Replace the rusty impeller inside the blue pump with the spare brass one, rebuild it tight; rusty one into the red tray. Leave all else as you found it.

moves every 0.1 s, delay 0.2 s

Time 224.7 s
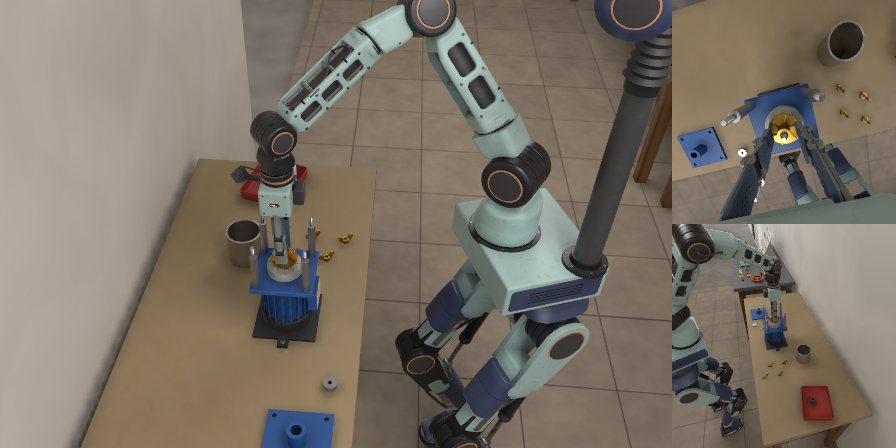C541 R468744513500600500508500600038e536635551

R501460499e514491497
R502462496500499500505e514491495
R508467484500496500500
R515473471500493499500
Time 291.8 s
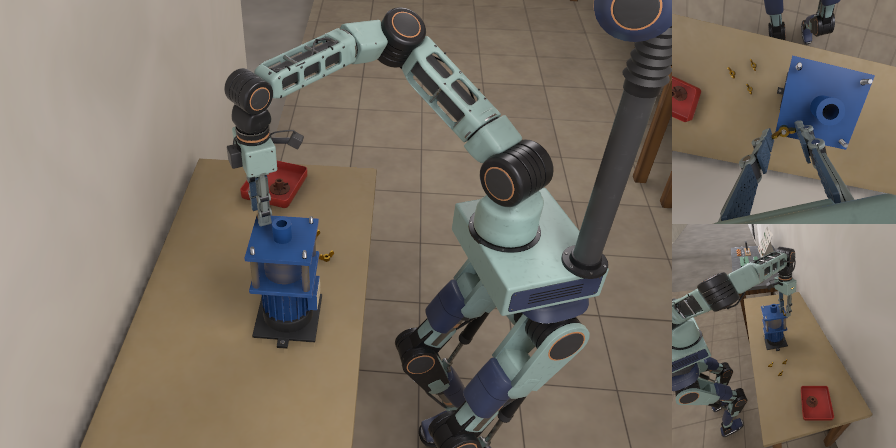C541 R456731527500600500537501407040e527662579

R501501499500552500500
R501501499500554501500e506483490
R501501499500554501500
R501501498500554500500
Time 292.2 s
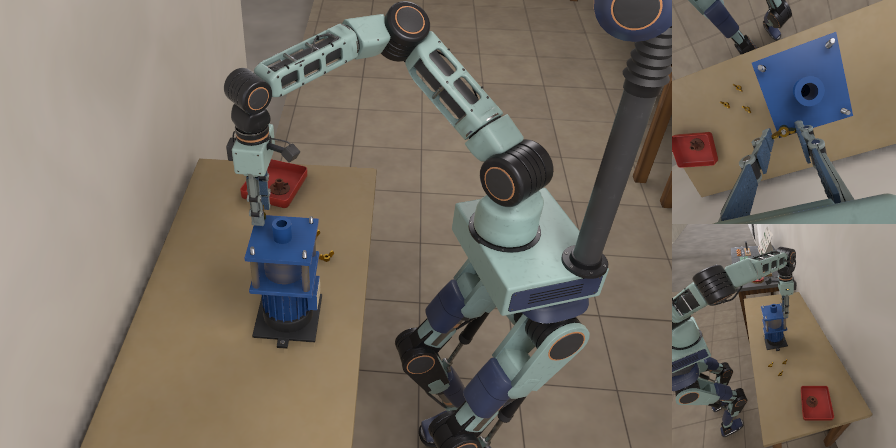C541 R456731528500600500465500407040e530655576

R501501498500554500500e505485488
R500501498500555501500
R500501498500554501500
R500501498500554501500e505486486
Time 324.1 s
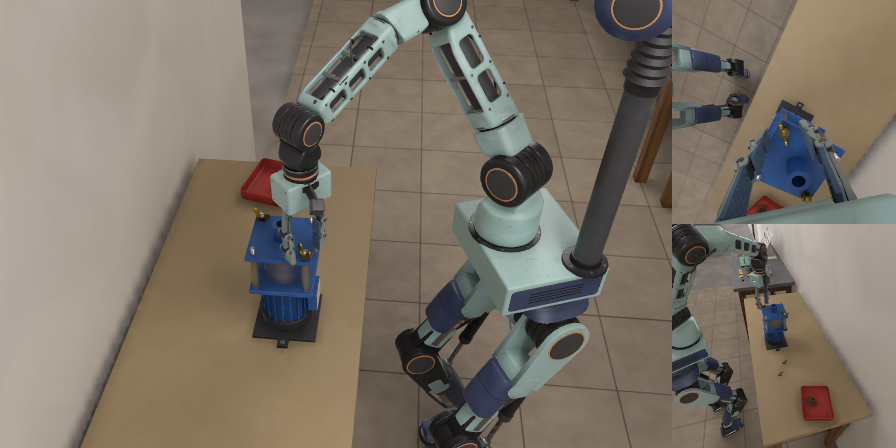C541 R480731499500600500427500431053e541634557

R500501500500446500500
R499501500499446500500
R500500499500447499500
R500500500500454499500
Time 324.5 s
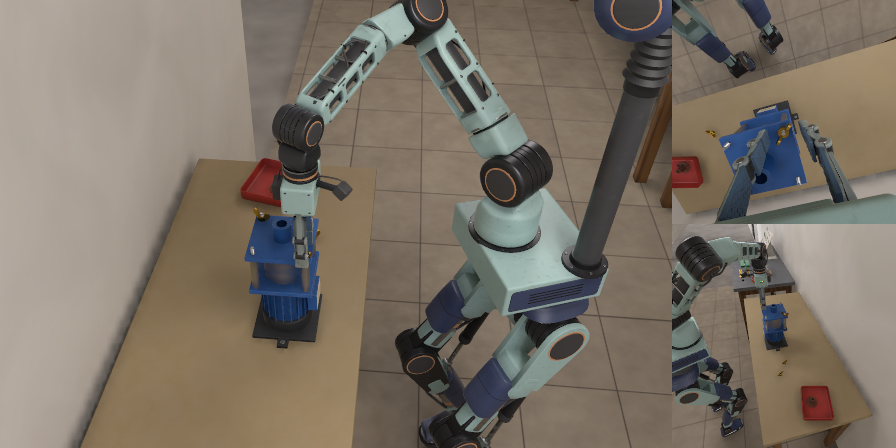C541 R480731499500600500510500401053e533645567

R500500499500463499500
R500500500500479500500
hold
hold
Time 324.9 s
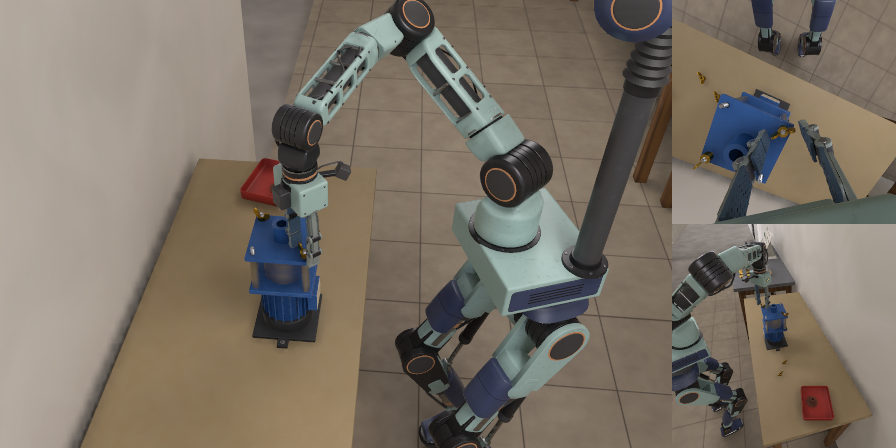C541 R480731498500600500559500419053e529651571

R501500500500500500476
hold
R500500500
hold
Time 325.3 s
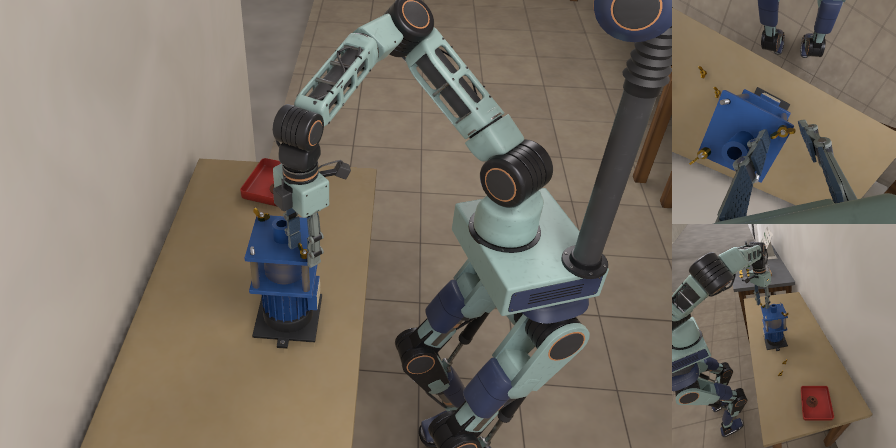C541 R480731498500600500561500421048e529652571

hold
hold
hold
hold
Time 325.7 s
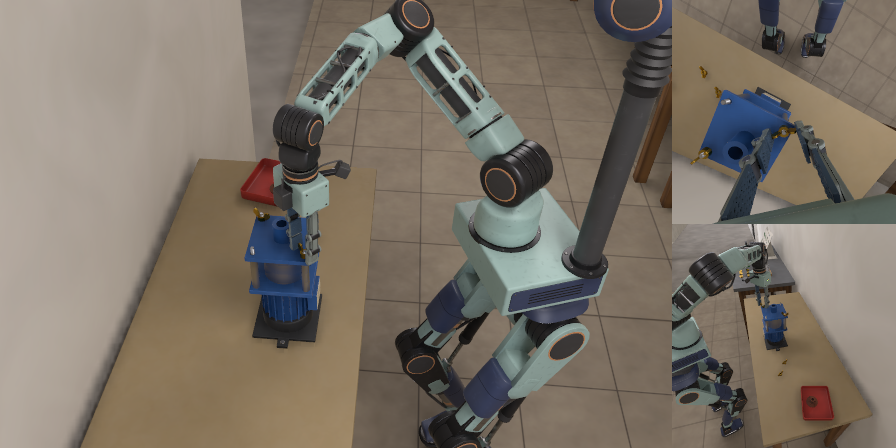C541 R480731499499600500561501421040e529652571

R501500499500518500500e502496498
R501500499500536500500
R501500499500547500500
R501500499500552500500
R501500499500554501500
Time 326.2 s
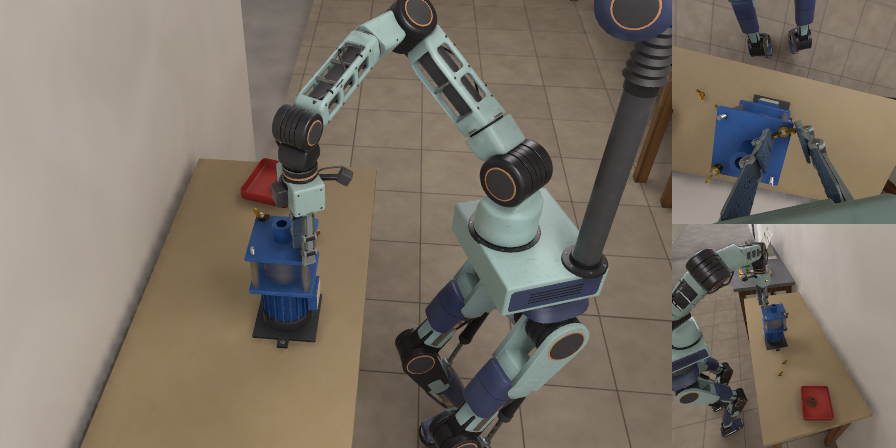C541 R479731499500600500530500405040e530649570

R501500499500556501500
R501500499500555501500e514480481
R501500499500555500500
R501500498500555500500
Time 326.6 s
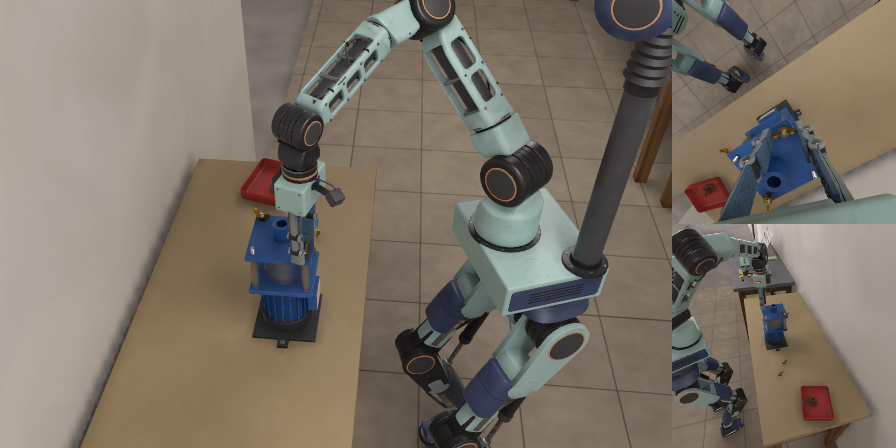C541 R479731499500600500443500418040e538638561

R501500498501555501500
R501500498501556501500
R500500498500555501500e511488480
R500500498500555501500
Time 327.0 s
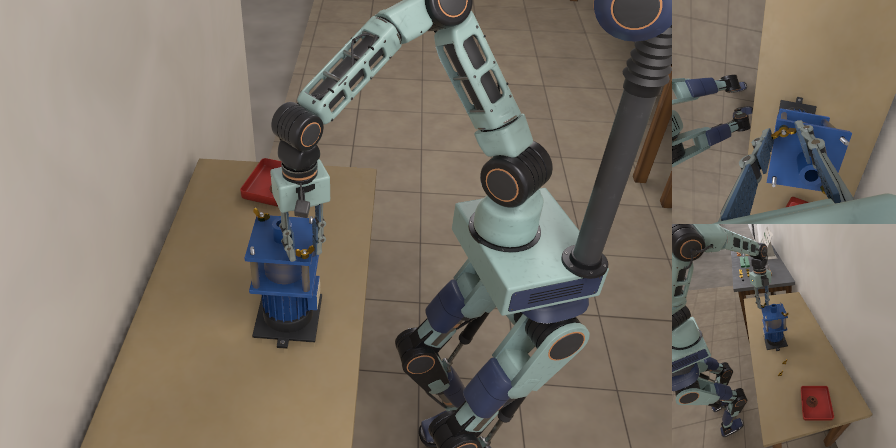C541 R480731499500600500403500476040e542632553

R500500498500556501500
R500500498500555501500
R499499498501554501500
R499499499501555502500e507494485
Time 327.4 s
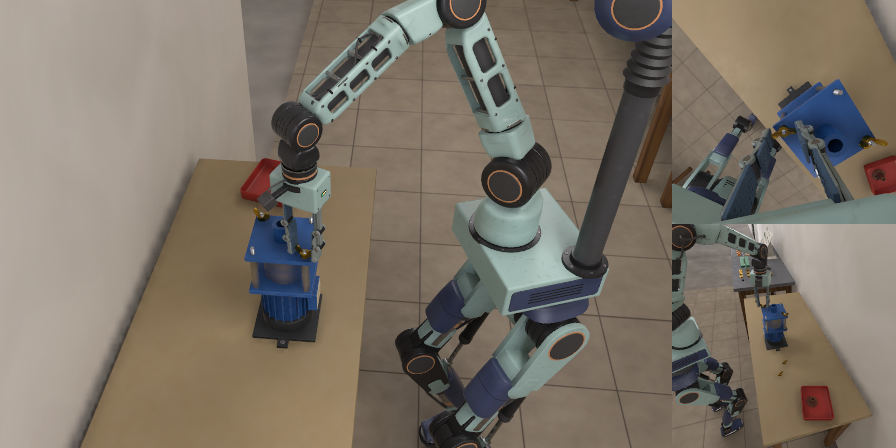C541 R480731499501600500416501555040e546627544

R499499499501555502500
R499499499501555502500
R499499499501555501500
R499499499501555501500
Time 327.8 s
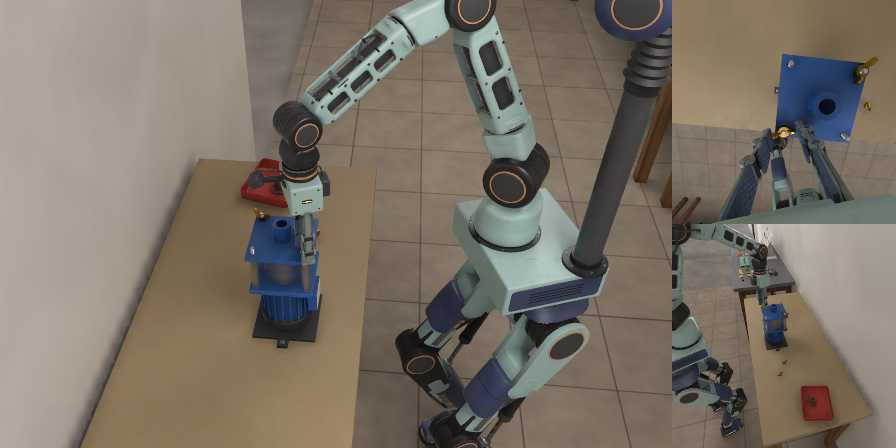C541 R480732499501600499483501599040e549624538

R499499499501555501500
R499499500502555500500
R499499500501554500500e501500494
R499499500501554500500
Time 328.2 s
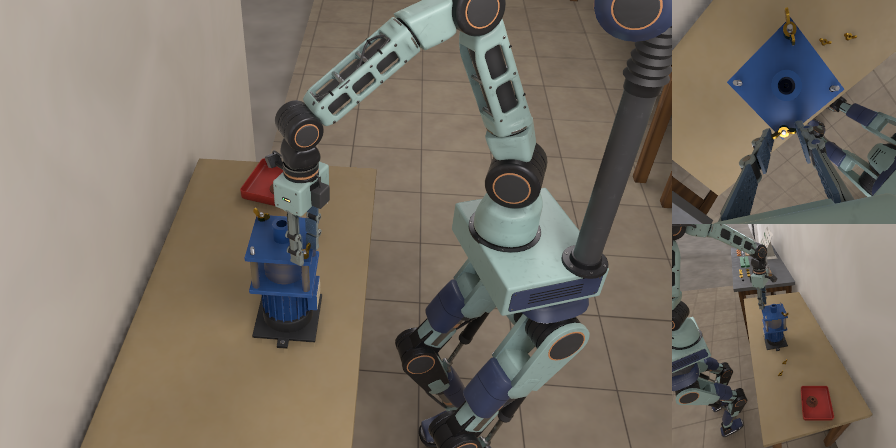C541 R480732499500600499561501579040e552623532

R499498500501554500500
R499498500501555500500
R499498500501554500500
R499498500500554500500
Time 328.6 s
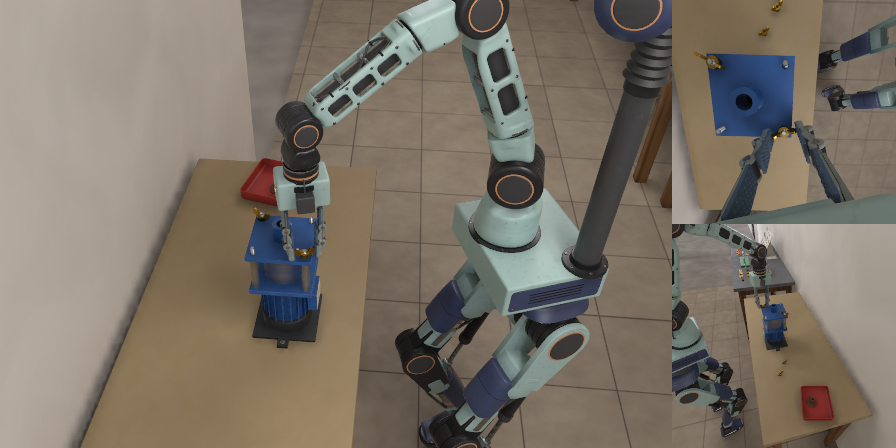C541 R480732498500600499600500509040e553622529

R500498500500553500500
R500498500500546500500
R500498500500536500513
R500498500500521500500
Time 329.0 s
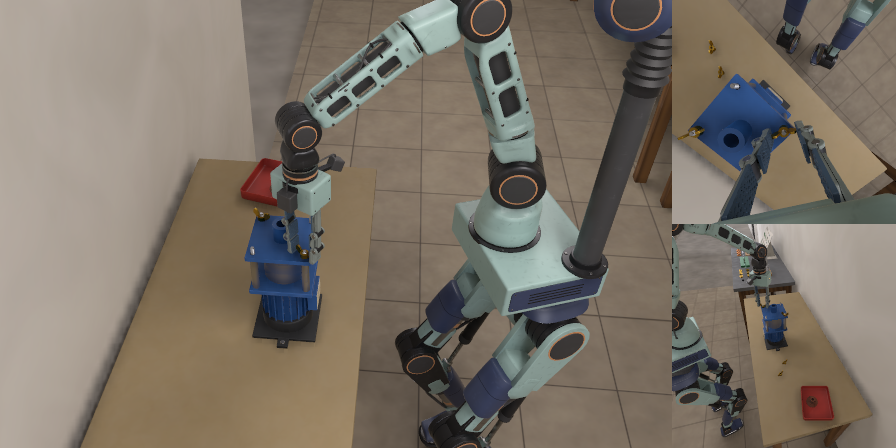C541 R480732498500600500576500435040e554622526

hold
hold
R501501500500497500500
R501501500500483500500
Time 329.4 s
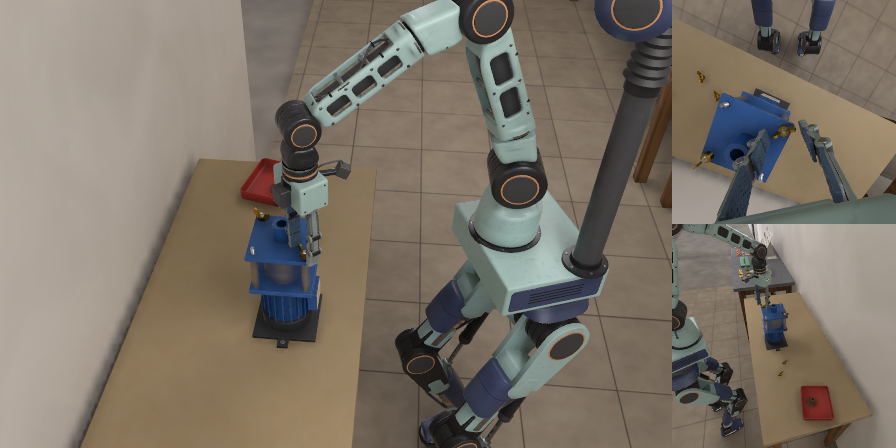C541 R480731498500600500557500418053e554622525

R500500500500466500500e497501507
R500500501500454500500
R500500501500449499500
R500501500500447499500
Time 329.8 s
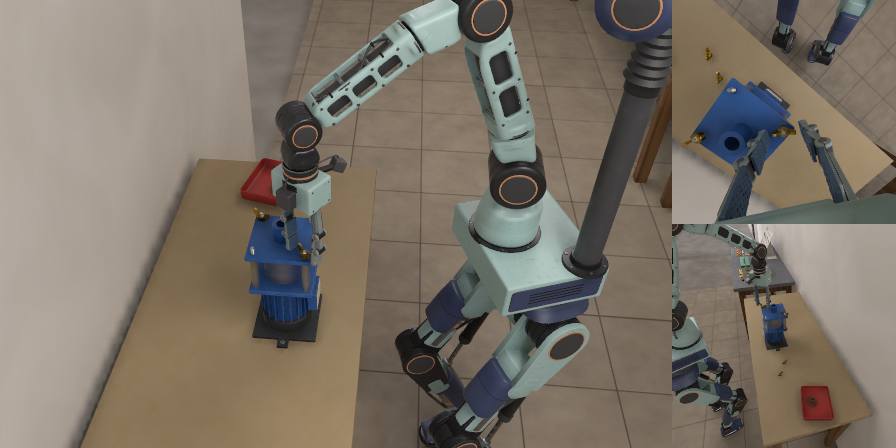C541 R480731498500600500582500443053e554622526

R499501499500445500500
R500500500500446500500
R501500500500446500500e497501509
R500500500500446499500
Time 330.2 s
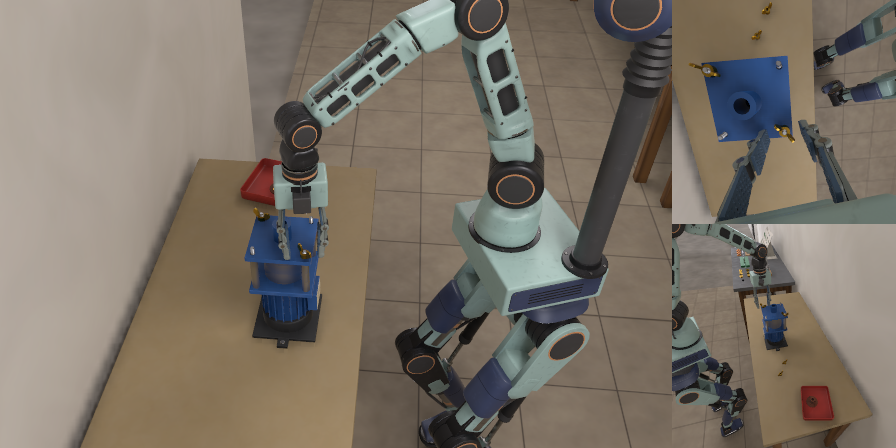C541 R480732498500600500596500530053e553622529

R500500501500445499500
R500500500499445499500
R500500500499446500500
R500500500500446500500e496503512
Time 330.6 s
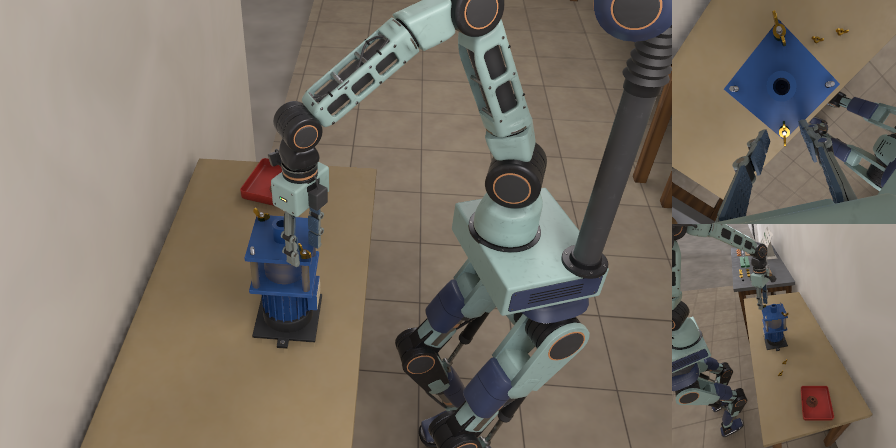C541 R480731499500600500553500585053e552623532

R500501500500446500500
R500501500500446499500
R500500500500445499500
R500500500500445500500e494506515
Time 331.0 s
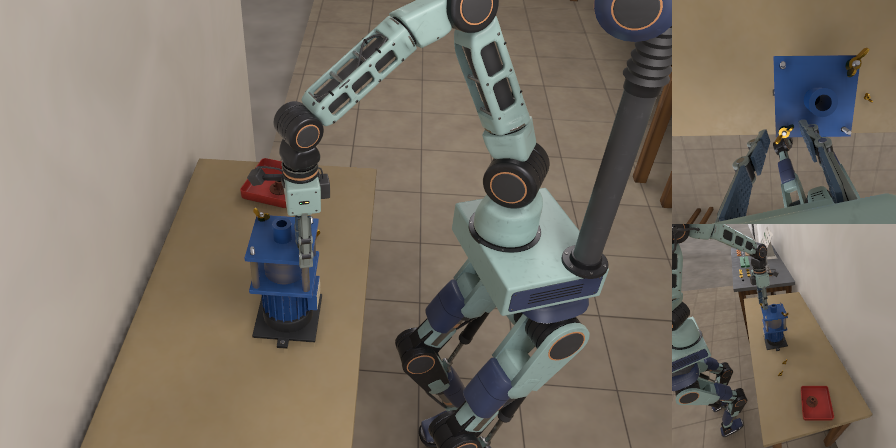C541 R480732499500600500465500594053e549624538

R500500500500445500500
R500500500500445499500
R500500499500446499500e490509520
R500501500499446499500
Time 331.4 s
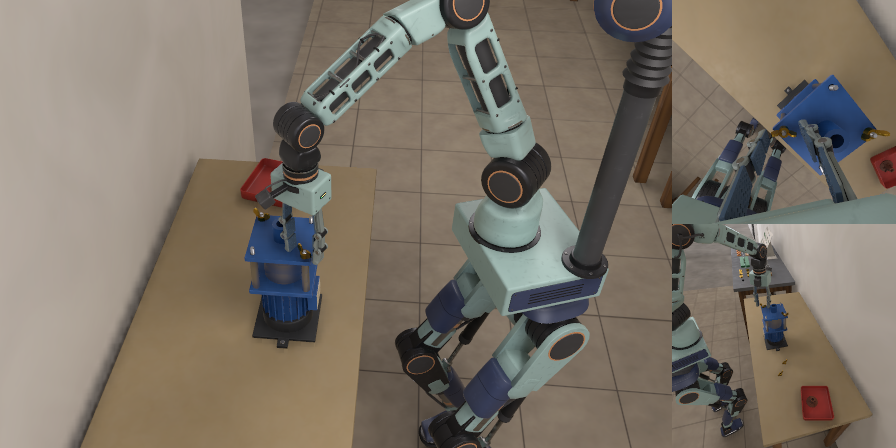C541 R480731499500600500411500546053e548626543

R500501501500446499500
R500501500500446500500
R500500499500446500500e487516523
R501500500500446499500
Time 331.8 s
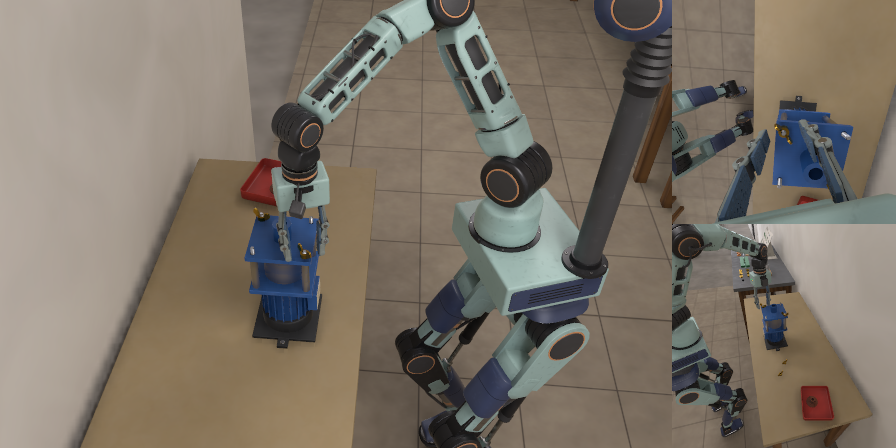C541 R480732499500600500410500456053e542632554

R500501500500446499500
R500501499499446499500
R500500499499446499500
R500500500500445499500
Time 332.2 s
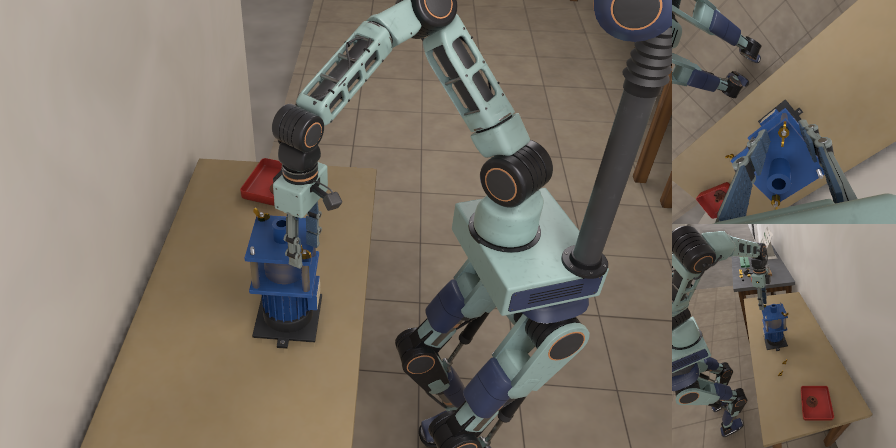C541 R480732499500600500460500408053e537638561

R500500500500447500500e485524516
R500500500500454500500
R500501500500464500500
R500501499500480499500
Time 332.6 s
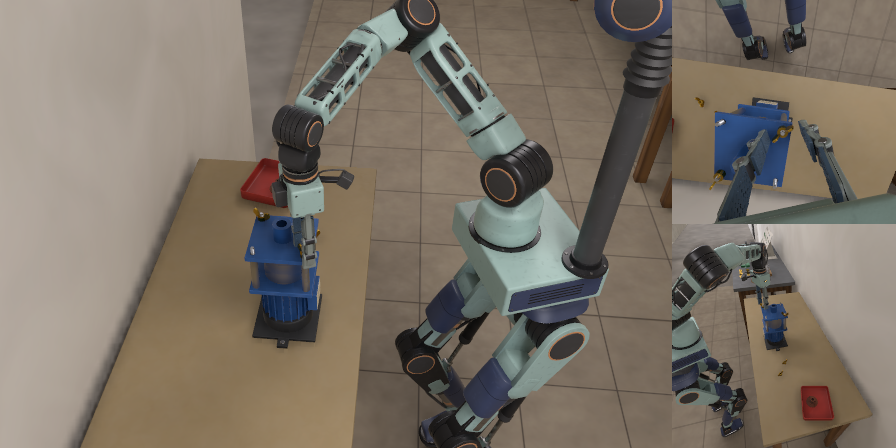C541 R480731498500600500539500408053e531648569

R500500500500493499500
R500500500500499500500
R500500500500500500476
R500500500
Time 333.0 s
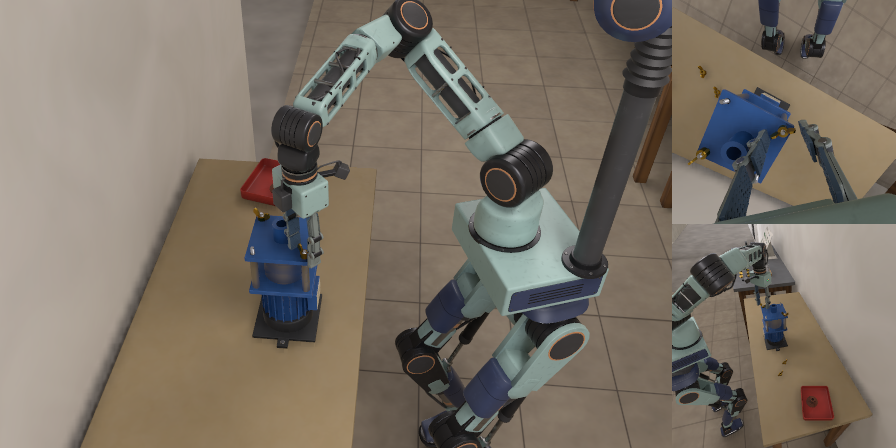C541 R480732498500600500561500421053e528652571

hold
hold
hold
hold
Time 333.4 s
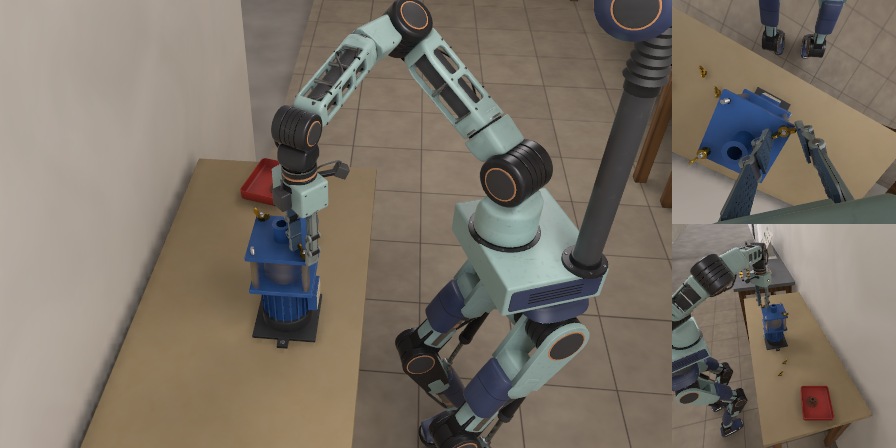C541 R479732499500600500561500421040e528652571

hold
hold
R501500499500518500500
R501500499500536501500
R501500499500546501500
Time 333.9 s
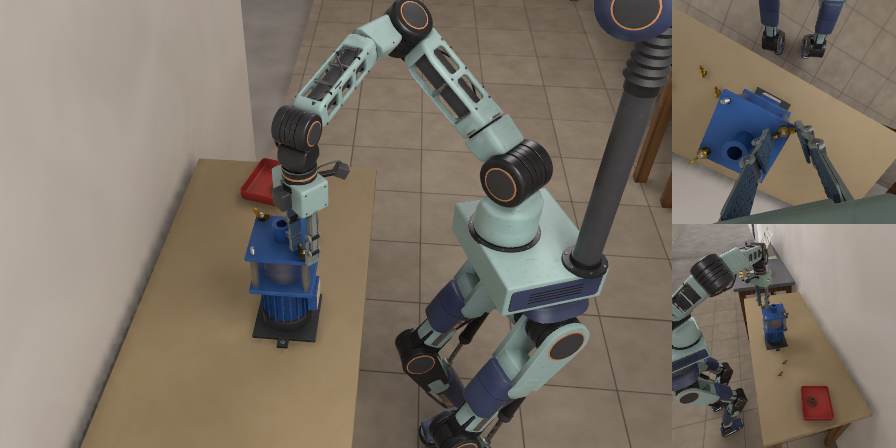C541 R479732499500600500559500419040e528652571

R502500499500552501500e513479486
R502500499501555500500
R502500499501556500500
R502500499501555500500
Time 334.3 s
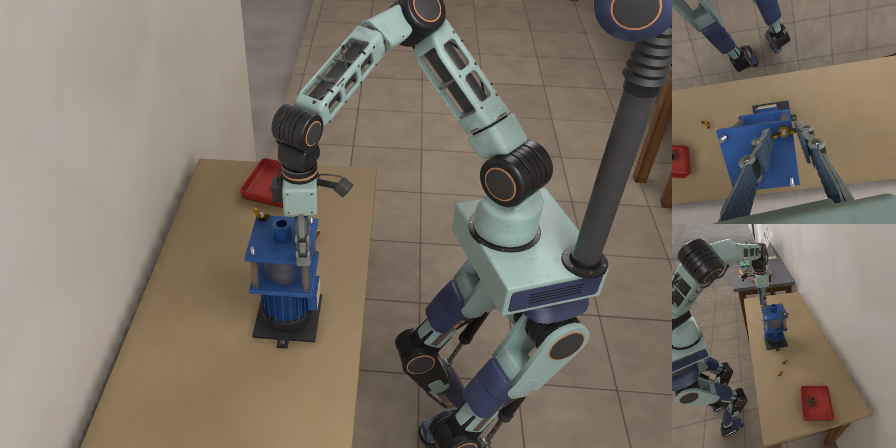C541 R479732499500600500491500400040e533644567

R502500498501555500500
R502500498501555500500e513483478
R501500498501555500500
R501500498500555500500
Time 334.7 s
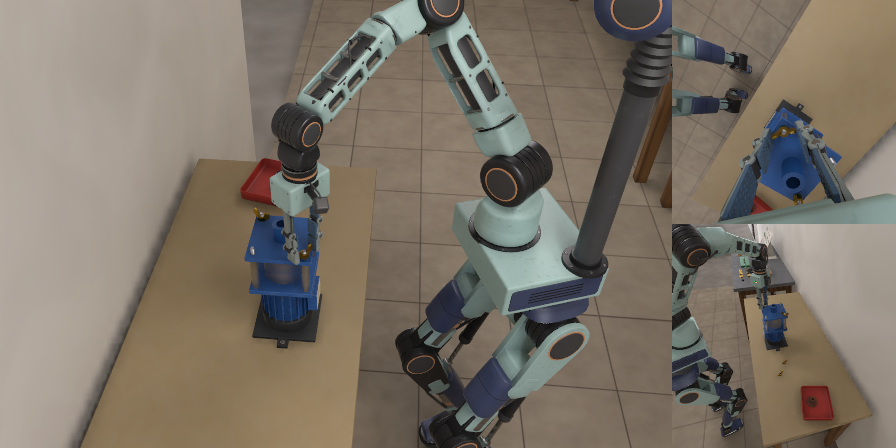C541 R479732499500600500415500447040e541633556

R501500498500555501500
R500500497501555501500e509489479
R500499497501555501500
R500499498500555501500
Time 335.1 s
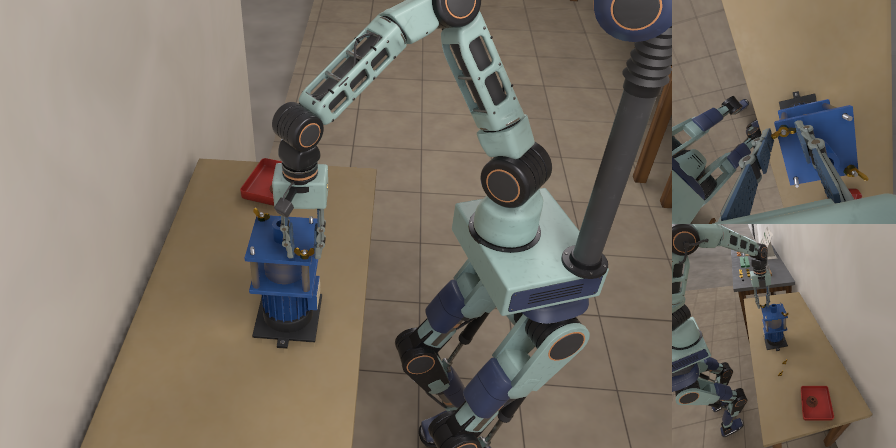C541 R480732499500600500401500516040e545629548

R499499498500556501500
R499499498501555502500
R499499498501554502500e507495486
R499499498501555501500
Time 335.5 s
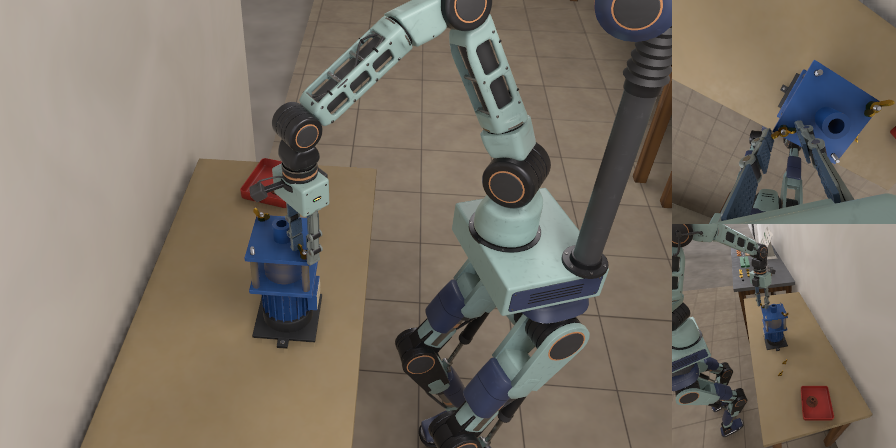C541 R480732499501600500445501583040e548625540

R498499499501556501500
R498499499501554501500
R498499499502555501500
R498498500502554501500
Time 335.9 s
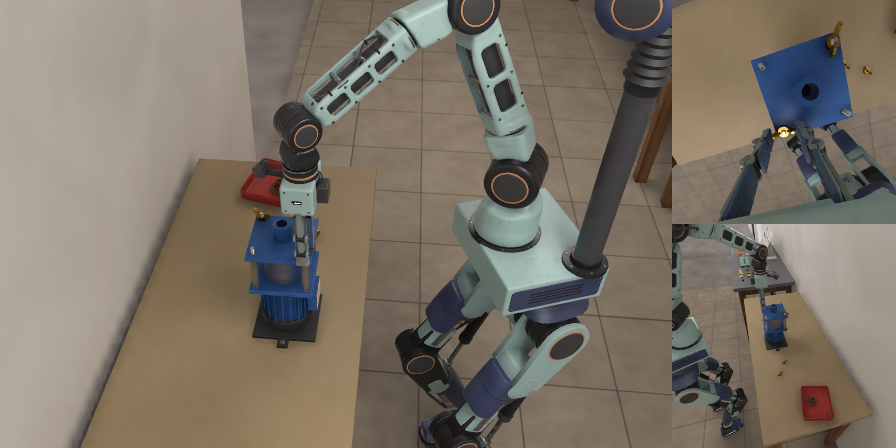C541 R480732499501600499524501597040e550624535

R499498500501555501500
R499498500501556500500e502499494
R499498500501555500500
R499498501501555500500
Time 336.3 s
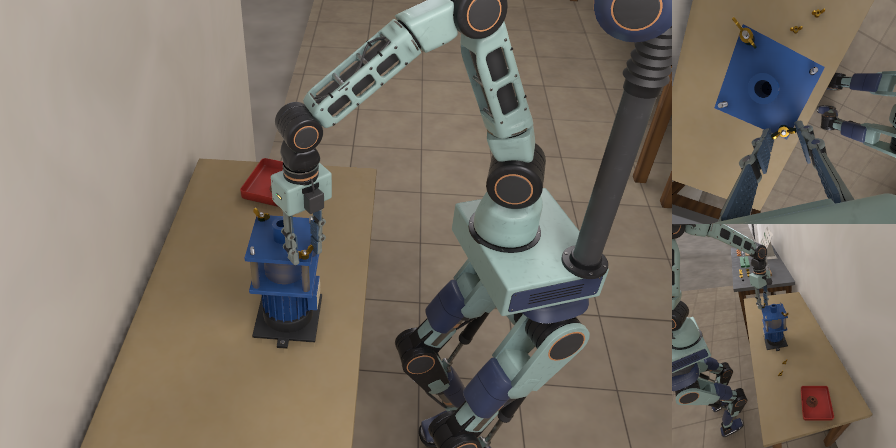C541 R480732498500600499592500540040e553623530

R499498501501555500500
R500498501501555500500
R500498501501553500500
R500498501500545500500
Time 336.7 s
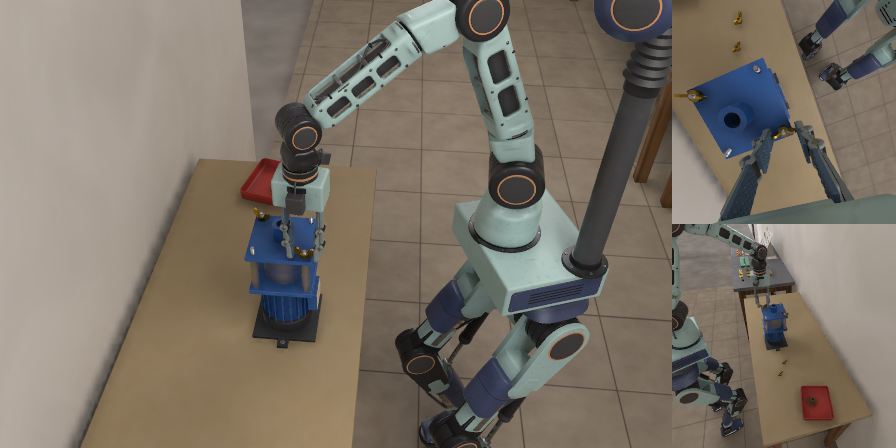C541 R480732498500600500595500468040e553622527

R501498501500537500513
R501498500500522500500
hold
hold
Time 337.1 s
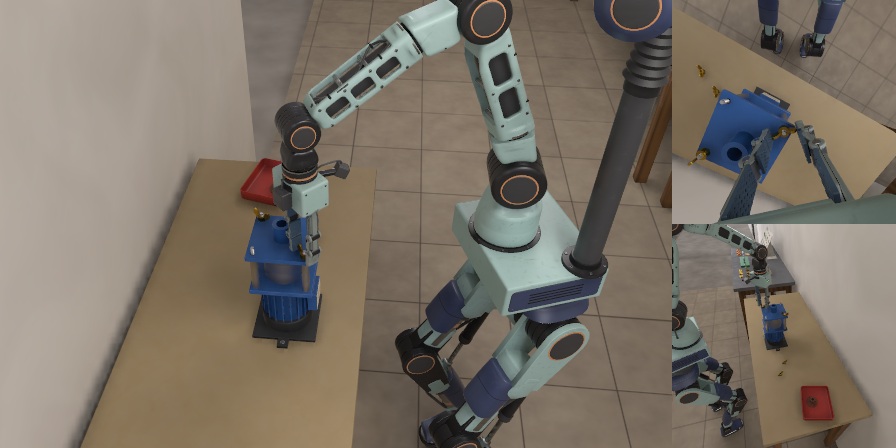C541 R480732499500600500557500418050e554622525

R500501500501497500500
R500500500500483500500e498500505
R500500500500467500500
R500500501500456500500
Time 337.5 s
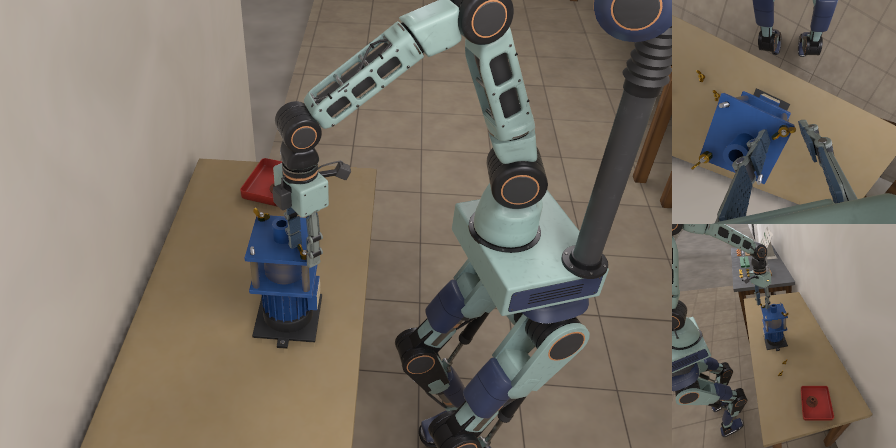C541 R480732498500600500561500421053e554622525

R501501499500450500500
R500501500500447500500
R500500501500446499500
R500500500500448499500e496502509
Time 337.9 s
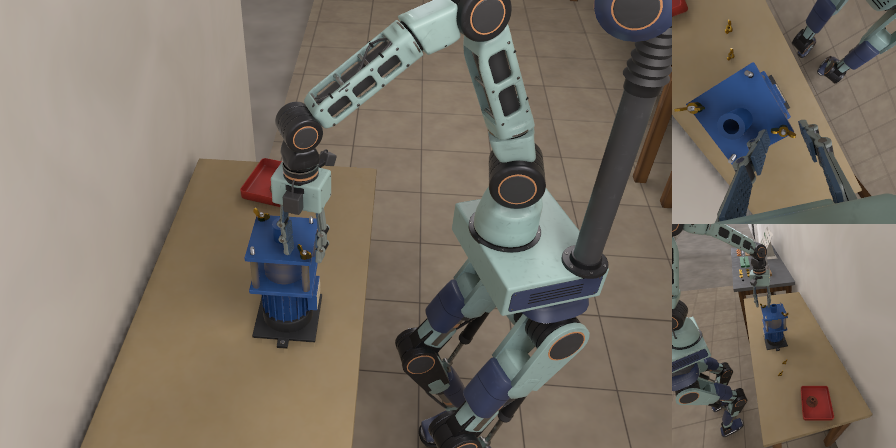C541 R480732498500600500599501487053e553622527

R500500500500448500500
R500500501500446500500
R500500500500446499500
R500500499500447499500
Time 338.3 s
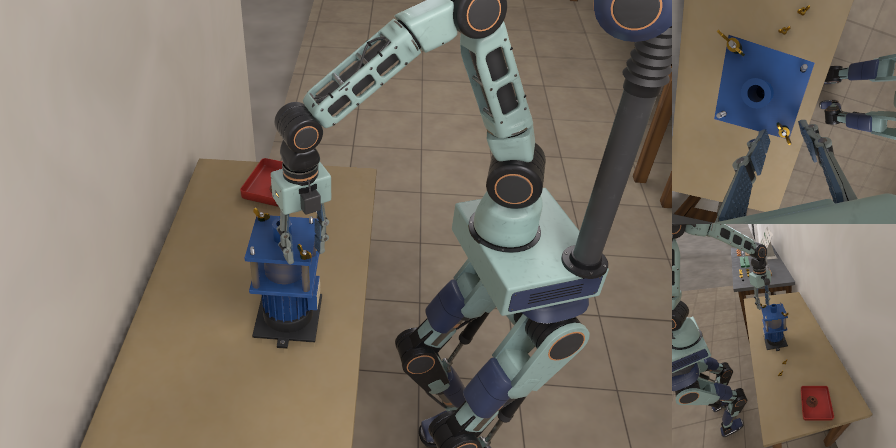C541 R480732499500600500584500554053e552623530

R500500499499447499500e496503512
R500500500499447500500
R499501501500447500500
R500501500500446499500
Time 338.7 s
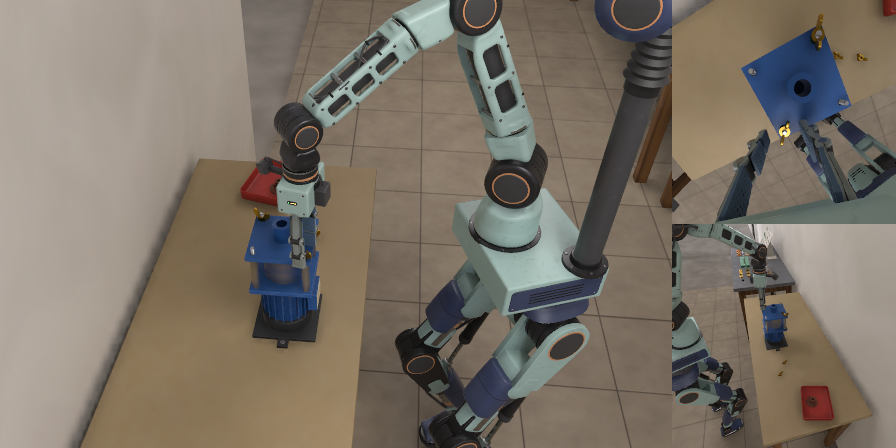C541 R480732498500600500510500599053e551624535

R500500500500447499500e494504514
R500500500500456500500
R501500500500465500500
R500500500500480500500
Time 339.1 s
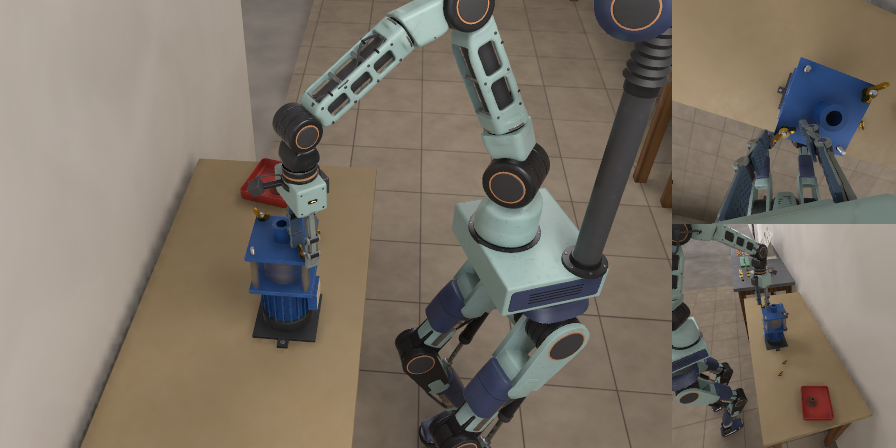C541 R480732499500600500439500579053e549625540

hold
hold
R500500500500500500476
hold
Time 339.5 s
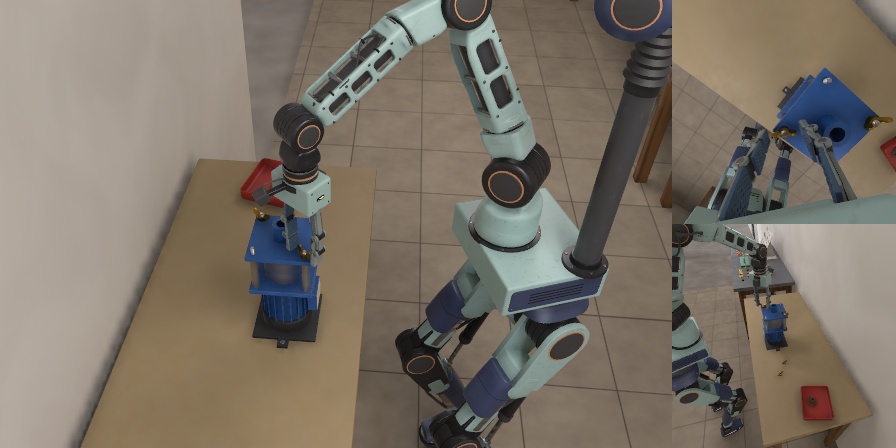C541 R480732499500600500425500567053e548625541

hold
hold
hold
hold
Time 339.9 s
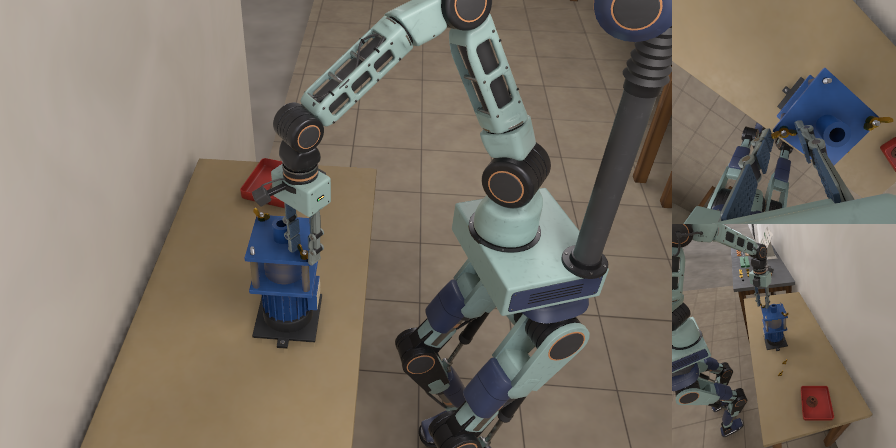C541 R480732499500600500425500566040e548625541

hold
hold
R500500500500516500500
R500500500500532500500
R500500500500542500500e503497492
